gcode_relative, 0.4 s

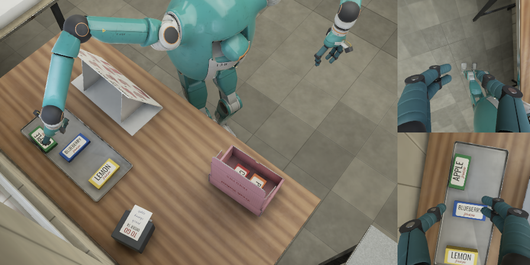R 85 -771 149, -29 -19 -94, -55 84 0, 66, tips 0 -42 145, 12 41 147, -12 41 146. L 371 298 247, 7 -17 -98, -1 -99 17, 46, tips 0 32 146, 12 -31 146, -12 -31 146. Base. Camera 952 -596 1479, -40 22 -89, 49 87 -1

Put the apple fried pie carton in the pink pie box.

T1 G91 G1 X-75.0 Y-58.4 Z-6.7 A0.1 B0.0 C-14.2 S66.4
T2 G91 G1 X0.0 Y0.0 Z0.0 A0.0 B0.0 C0.0 S46.4
